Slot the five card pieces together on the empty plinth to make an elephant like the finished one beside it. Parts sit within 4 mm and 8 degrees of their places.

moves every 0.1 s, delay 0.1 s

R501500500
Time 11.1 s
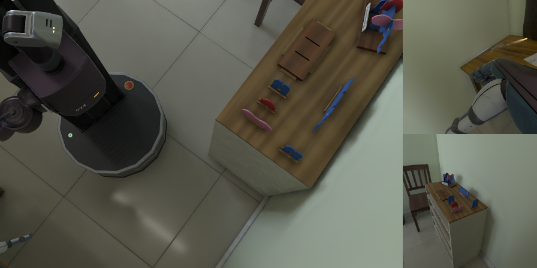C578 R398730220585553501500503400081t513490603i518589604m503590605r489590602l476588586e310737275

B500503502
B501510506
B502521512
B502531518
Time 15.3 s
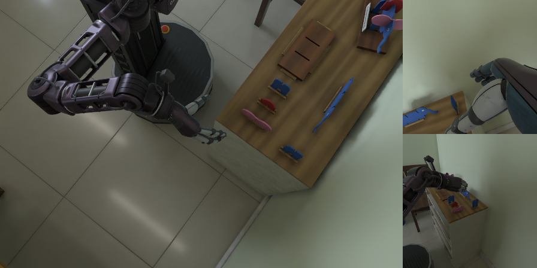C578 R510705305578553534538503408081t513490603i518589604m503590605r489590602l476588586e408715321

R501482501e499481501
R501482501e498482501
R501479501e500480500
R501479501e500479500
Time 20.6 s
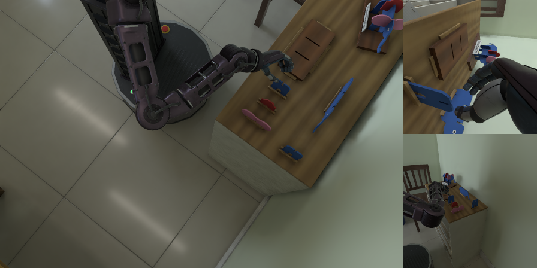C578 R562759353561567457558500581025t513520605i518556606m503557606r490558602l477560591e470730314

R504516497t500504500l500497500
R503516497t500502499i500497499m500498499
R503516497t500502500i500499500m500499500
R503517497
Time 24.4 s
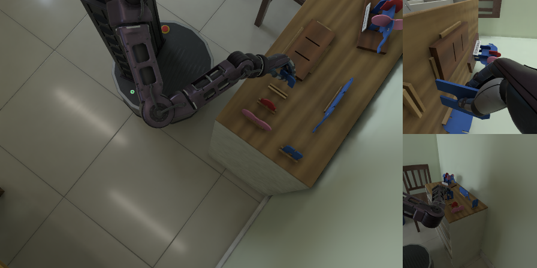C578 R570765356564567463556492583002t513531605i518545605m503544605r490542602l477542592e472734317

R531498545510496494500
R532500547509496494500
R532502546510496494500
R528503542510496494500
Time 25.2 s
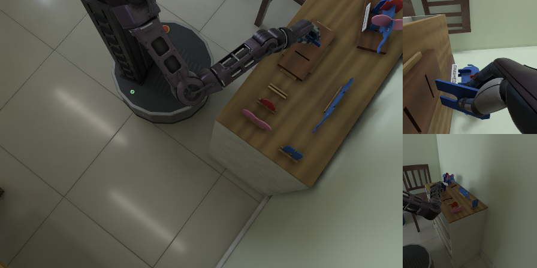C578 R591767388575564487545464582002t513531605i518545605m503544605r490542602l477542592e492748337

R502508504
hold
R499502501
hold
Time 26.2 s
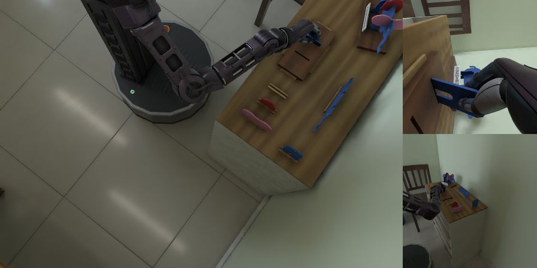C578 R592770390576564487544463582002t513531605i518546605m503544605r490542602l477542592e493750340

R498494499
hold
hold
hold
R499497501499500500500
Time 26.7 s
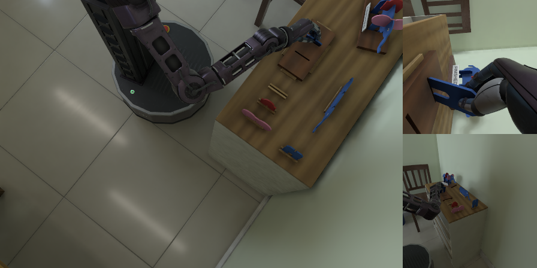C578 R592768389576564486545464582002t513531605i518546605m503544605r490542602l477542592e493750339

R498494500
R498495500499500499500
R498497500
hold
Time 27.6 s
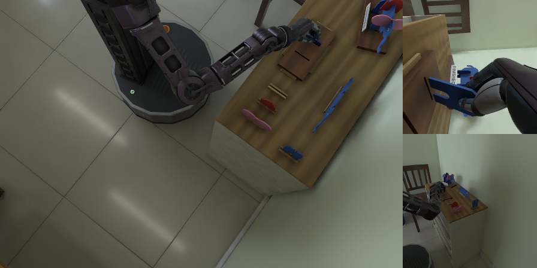C578 R591766389576563486545464582002t513531605i518546605m503544605r490542602l477542592e493750338

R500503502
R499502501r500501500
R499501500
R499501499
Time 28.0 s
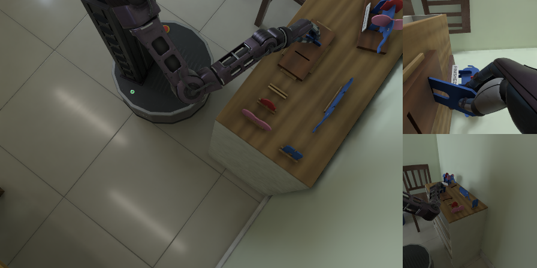C578 R591768389577562486544464582002t513531605i518546605m503544605r490542602l477542592e492751339

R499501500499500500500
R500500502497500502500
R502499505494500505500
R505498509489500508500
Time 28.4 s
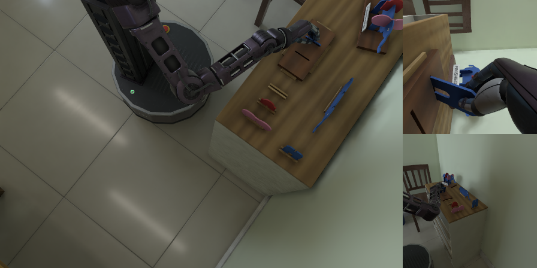C578 R591769388576563485545466583002t513531605i518546605m503544605r490543602l477542592e492750339

R507497511486500511500
R509498513484500512500
R508498512484500512500
R505500508489500508500
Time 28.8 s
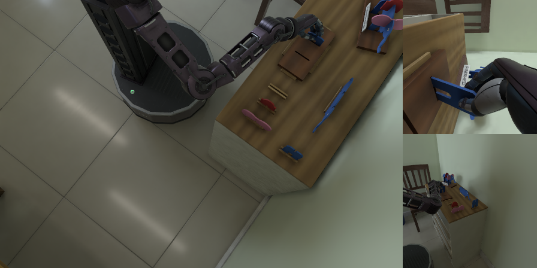C578 R593768392568568473548487587002t512531605i518546605m503544605r490543602l477542592e502744341

R502500504496500504500
R500500501
hold
hold
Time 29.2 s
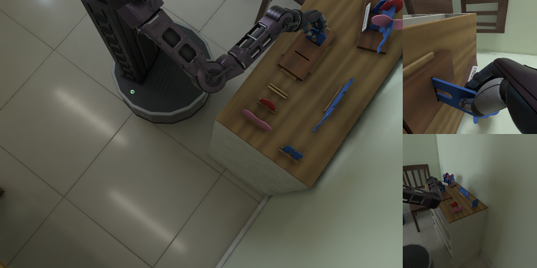C578 R594768393563570466548499588002t512531605i518546605m503544605r490543602l477542592e507740344

R500498501
R500497501
R500496501
R499496501
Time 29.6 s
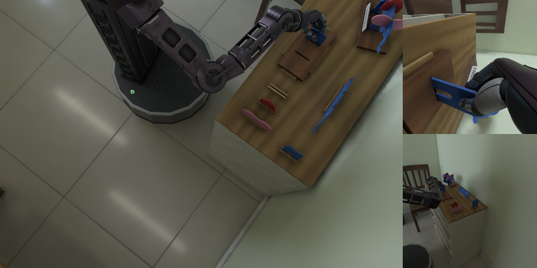C578 R594767393563570467548498588002t513531605i518546605m503544605r490543602l477542592e507740344

R498497500502500498500
R498499498504501497500
R497501496507502495500
R496501495509502494500
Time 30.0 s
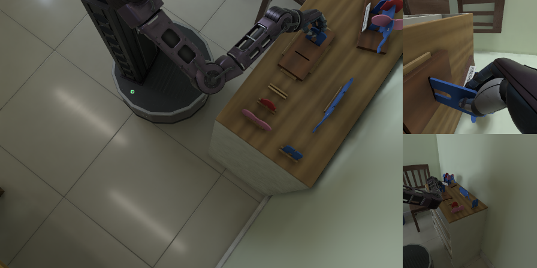C578 R594766393564570468549495587002t513531605i518546605m503544605r490543602l477542592e506741343

R495502495510502493500
R495502495511503492500
R496502496510503493500
R496501496508502495500
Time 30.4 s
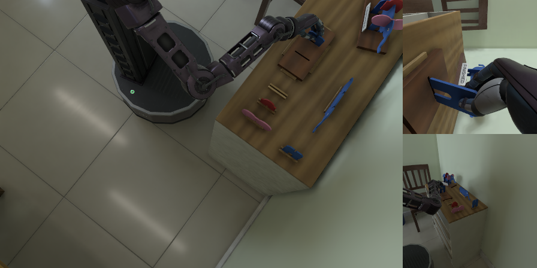C578 R593767391569568476550478584002t513531605i518546605m503544605r490543602l477542592e499747341

R497501498505501496500
R498500499503501497500
hold
R500500501501500499500
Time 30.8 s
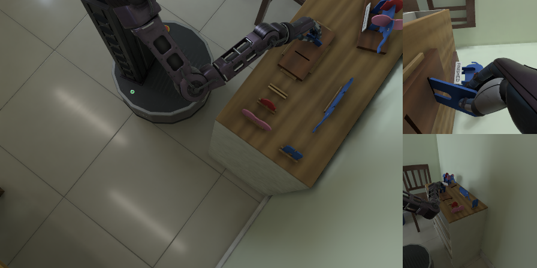C578 R592768389573566480551468580002t513531605i518546605m503544605r490543602l477542592e494750341

R500500501
hold
hold
hold
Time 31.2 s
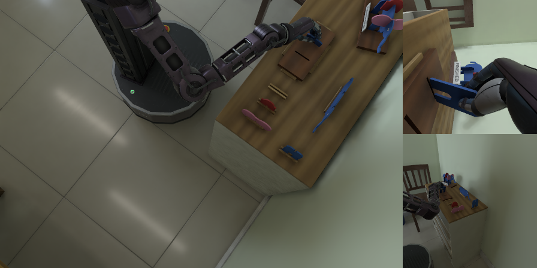C578 R592767389573565481550467580002t513531605i518546605m503544605r490543602l477542592e494751341

R500502502501499497500
R501504502502499494500
R501504502502499495500
R500503501
R499502500
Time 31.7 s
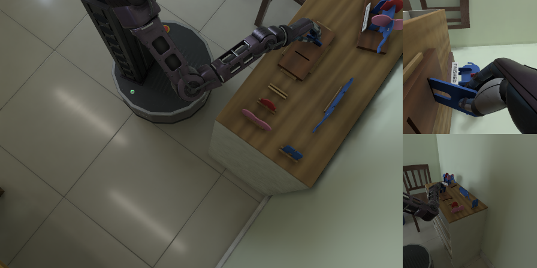C578 R592769389577562483548463580002t513531605i518546605m503544605r490543602l477542592e492753342

R499502500
R499501500
R499501500499500500500
R501501502497500502500
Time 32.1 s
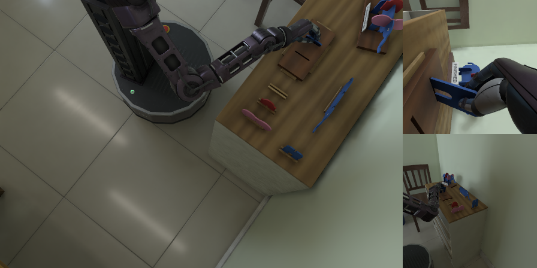C578 R592769389577562483548462580002t513531605i518546605m503544605r490543602l477542592e492753342

R503500504494500504500
R505499508489500508500
R507499510486500511500
R508499512484500513500e531476505
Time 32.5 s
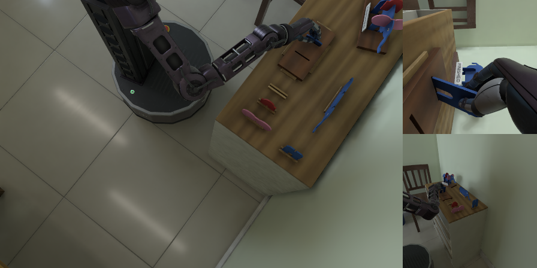C578 R592769390574564478549472582002t512531605i518545605m503544605r490543602l477542592e495751342

R507499511484500512500
R504499507490500508500
hold
R500500501
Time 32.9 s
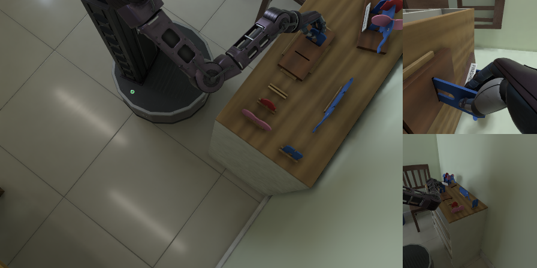C578 R595769393564568465552496586002t512531605i518545605m503544605r490543602l477542592e506743345

R500500501500500500500
hold
R500499501
R500498501
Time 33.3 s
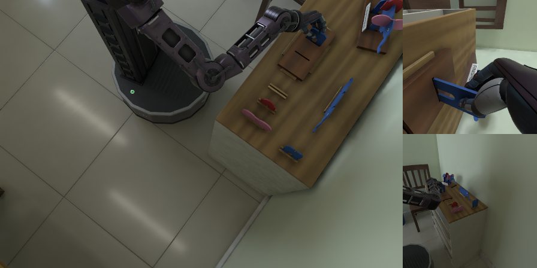C578 R595769393564569464552497586002t512531605i518545605m503544605r490543602l477542592e506742345

R500497501
R500496501
R499496500501500499500
R498498499502500498500
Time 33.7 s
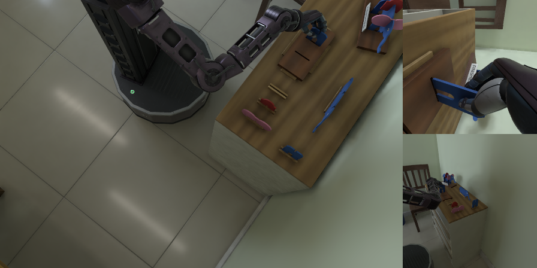C578 R595768393564569464552497586002t512531605i518545605m503544605r490543602l477542592e506742345

R497500498505501496500
R496501497508501494500
R495501495509501493500
R494501494510501492500
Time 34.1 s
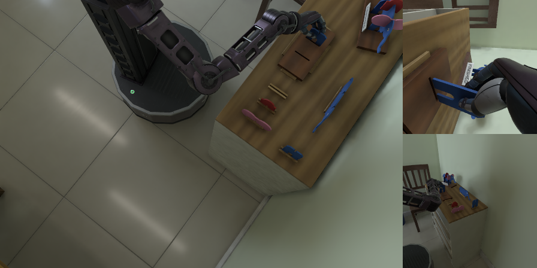C578 R594768393566568469552488585002t513531605i518545605m503544605r490543602l477542592e503745344

R494501495510501492500
R495502496508501493500
R497501498506501495500
R498501499504501496500
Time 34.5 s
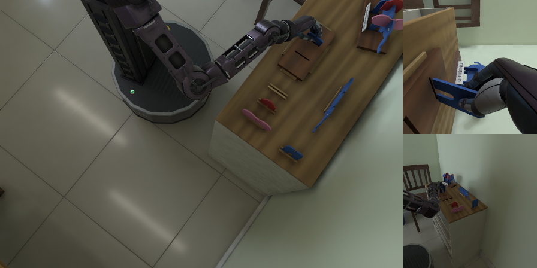C578 R592768390573565477551472581002t513531605i518545605m503544605r490543602l477542592e496750342

R499500500502500498500
R499500500501500499500
hold
R500500501
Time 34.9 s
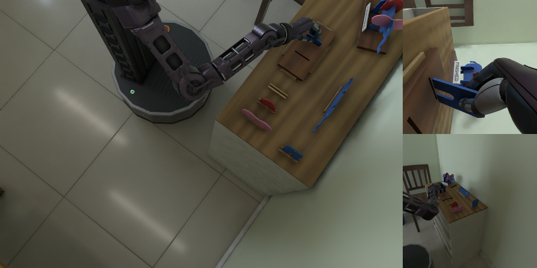C578 R592769390575563479551467580002t513531605i518545605m503544605r490543602l477542592e493752342

hold
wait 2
R499501501501499498500
R499502501502498496500
R499504501502498496500
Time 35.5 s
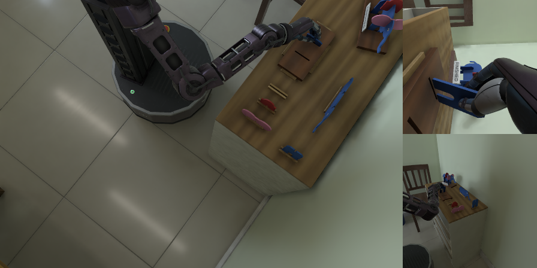C578 R592769390575562480550466580002t513531605i518545605m503544605r490543602l477542592e493752342

R499503501
R499503501
R499501500
R499501500
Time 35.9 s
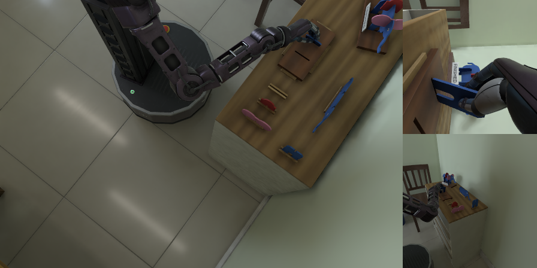C578 R592770390578560482547462580002t513531605i518545605m503544605r490543602l477542592e491754343

R499501500
R500501502497500502500
R502500504494500505500
R504498508489500508500
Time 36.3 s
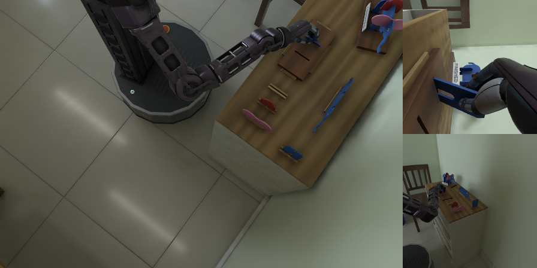C578 R591771389577561481548464580002t513531605i518546605m503544605r490543602l477542592e491754342

R506497510485500511500
R507498511484500512500
R507499510485500512500
R505499507490500508500
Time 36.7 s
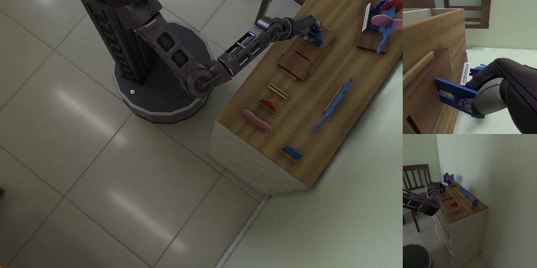C578 R593770392569566470551485585002t512531605i518546605m503544605r490543602l477542592e500747343

hold
R500499501499500501500
hold
hold
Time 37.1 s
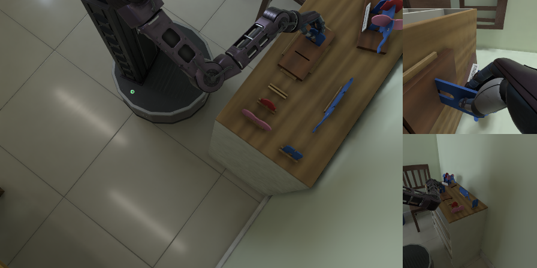C578 R594770393564567464552497586002t513531605i518546605m503544605r490543602l477542592e505743345

R500500502499500500500
R500501502498500501500
R501501503498500501500
R501500503497500502500
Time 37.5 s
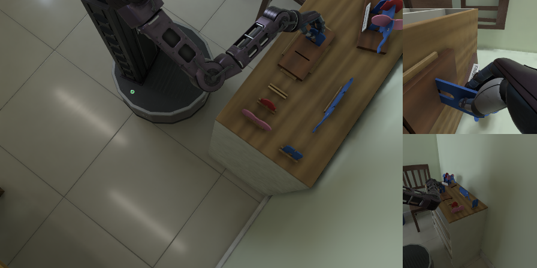C578 R595770394564567463552498586002t513531605i518546605m503544605r490543602l477542592e506743346

R501500503497500502500
R501501503497500502500
R501501503497500502500
R501501503497500502500
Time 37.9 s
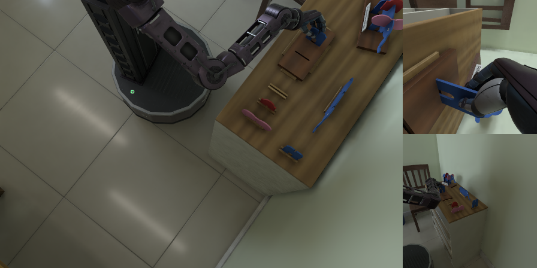C578 R595771394562567460552503586002t513531605i518545605m503544605r490543602l477542592e508742347

R501501502497500501500
R501501502497500501500
R501500502497500501500
Rm501500500
